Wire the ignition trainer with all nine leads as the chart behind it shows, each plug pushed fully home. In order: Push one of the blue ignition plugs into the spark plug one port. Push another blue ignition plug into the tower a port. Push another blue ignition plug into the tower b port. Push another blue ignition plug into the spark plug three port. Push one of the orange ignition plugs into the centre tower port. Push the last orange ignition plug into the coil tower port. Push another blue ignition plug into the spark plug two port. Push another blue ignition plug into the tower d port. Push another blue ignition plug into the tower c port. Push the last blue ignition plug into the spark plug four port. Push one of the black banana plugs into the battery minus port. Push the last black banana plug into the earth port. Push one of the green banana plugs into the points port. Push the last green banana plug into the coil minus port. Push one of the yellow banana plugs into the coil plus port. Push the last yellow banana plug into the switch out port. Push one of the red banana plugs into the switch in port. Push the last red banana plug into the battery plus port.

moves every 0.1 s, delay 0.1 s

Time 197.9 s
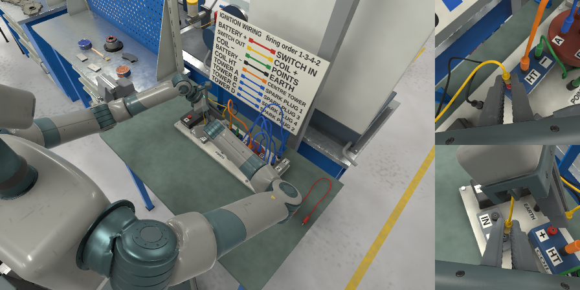C553 R488729451482570569596499527012e546677333 L508726462562578507509501400011e389687423

hold
hold
hold
hold
hold
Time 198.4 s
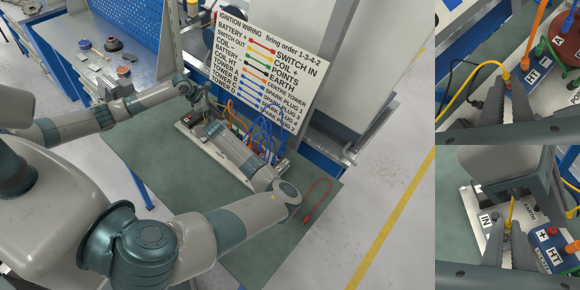C553 R488729451482570569596499527012e546677333 L508726462562578507509501400011e389687423

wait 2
R499500499 L500501498500500501500
R499503498499500499500 L500502498
R499506498498500499500 L501504498501500501500
R500507498497500499500 L500506499501500501500
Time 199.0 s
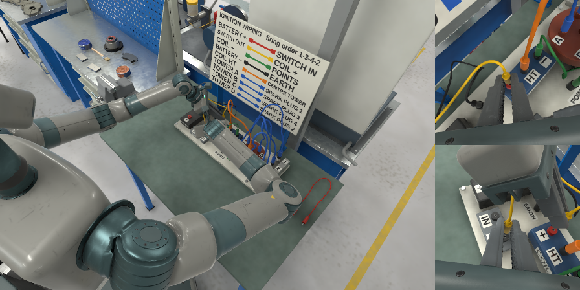C553 R488730451482570569596499527012e546677333 L508727462562579506509501400011e389687423

R500508499 L500508499
R500508499 L499509499
R499508499 L499508498
R499507499 L499506498
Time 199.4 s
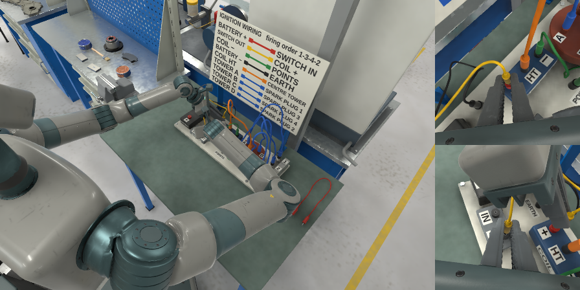C553 R488733451482572567596499527012e545677334 L508730462561579507509502400011e390687422

L500504499
R499502499
hold
hold
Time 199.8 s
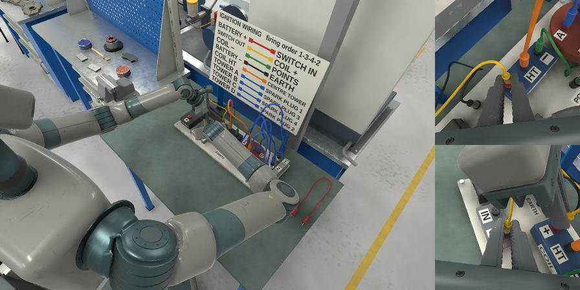C553 R488734451482572567596499527012e545678334 L508731461561579507509502400011e390688422

hold
R500503499 L500503499
R500506499 L499506499
R500509499 L499509499
R499512499 L500512499
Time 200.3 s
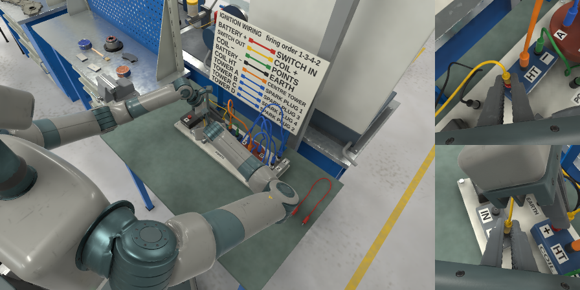C553 R488735451482572567596499527012e545678334 L508731461561579507509502400011e390688422

R499512499 L500512499
R499513499 L500513499
L500513499
L500509499
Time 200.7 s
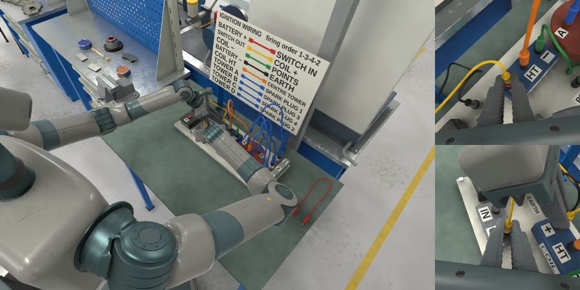C553 R488737451483571568596498526012e544680333 L508733461562578508509503400011e390689421

R499506499 L500506499
R500503499 L500504499
R500501499 L500501499
R500498499 L500499499
